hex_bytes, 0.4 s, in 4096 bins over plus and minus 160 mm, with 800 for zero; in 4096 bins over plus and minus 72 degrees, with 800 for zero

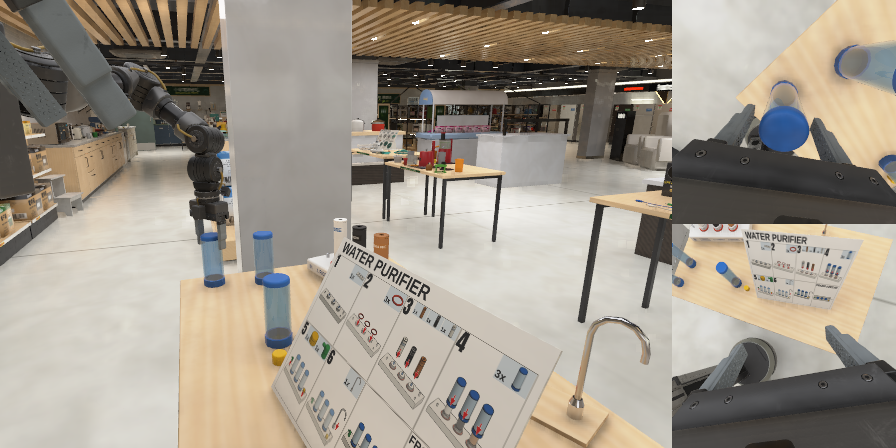R -189 -5 310, 32 86 39, 78 0 -63, 110. L -356 354 1127, 0 100 0, 83 0 -55, 78. Base. Camera 480, 0 26 97, 100 0 0

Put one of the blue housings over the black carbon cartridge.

8008008008008008000007FC80B8548008008004A2800800800
